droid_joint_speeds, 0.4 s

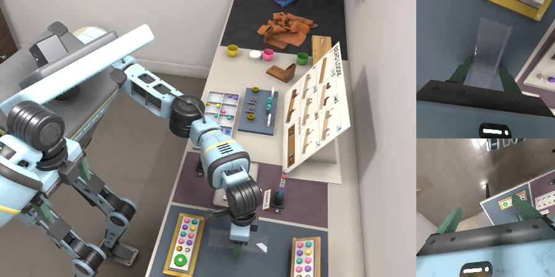R joints 154 52 -72 119 -47 115 -100, 326 -236 336, 0 0 -100, 0 100 0, 110. L joints 116 -9 -83 34 81 -90 59, 642 -15 24, 0 0 -100, -29 96 0, 66. Torso joints 353. Base. Camera 790 -550 1031, -28 62 -73, 91 42 0

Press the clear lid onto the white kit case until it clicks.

[0.00, 0.00, 0.00, 0.00, 0.00, 0.00, 0.00, 0.00, -0.01, 0.00, 0.00, 0.00, -0.01, 0.01, 0.00, 0.40, 0.000, 0.000, 0.000, 0.000]
